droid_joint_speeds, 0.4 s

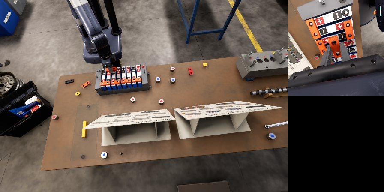R joints -24 17 114 -1 49 116, 345 127 1025, 1 -1 -100, -100 1 -1, 23. Torso joints 578. Base. Camera 925 319 1756, -44 -1 -90, 11 99 -7

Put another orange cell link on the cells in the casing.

[-0.49, 0.12, 0.18, 0.00, -0.29, 0.51, 1.00, 0.000, 0.000, 0.000, 0.000]
